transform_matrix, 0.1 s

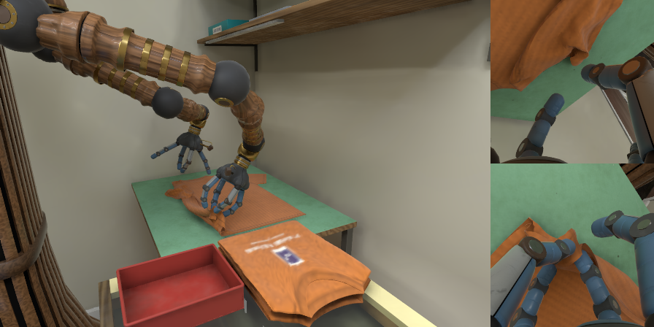R 548 -65 905, -57 -1 -82, -4 100 2, 2, tips 0 -8 178, 45 0 179, 0 14 179, -45 0 179. L 532 376 946, -41 0 -91, 0 -100 0, 39, tips 0 29 179, 145 0 158, 0 -29 178, -145 0 158. Base. Camera 207 -1065 1377, 40 87 -28, 90 -43 -3
right matrix: -0.818 -0.036 -0.574 0.548 -0.038 0.999 -0.008 -0.065 0.574 0.016 -0.819 0.905; gripper: 0.002; thumb: 0.000 -0.008 0.178; index: 0.045 0.000 0.179; middle: 0.000 0.014 0.179; ring: -0.045 0.000 0.179
left matrix: 0.911 0.004 -0.413 0.532 0.004 -1.000 -0.003 0.376 -0.413 0.001 -0.911 0.946; gripper: 0.039; thumb: 0.000 0.029 0.179; index: 0.145 0.000 0.158; middle: 0.000 -0.029 0.178; ring: -0.145 0.000 0.158
base: 0.000 0.000 0.000

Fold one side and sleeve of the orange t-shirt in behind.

right gripper: 0.000; thumb: 0.000 -0.003 0.174; middle: 0.000 0.006 0.175
left matrix: 0.942 0.004 -0.334 0.518 0.004 -1.000 -0.001 0.375 -0.334 -0.001 -0.942 0.936; gripper: 0.040; thumb: 0.000 0.030 0.179; index: 0.146 0.000 0.157; middle: 0.000 -0.029 0.179; ring: -0.146 0.000 0.157
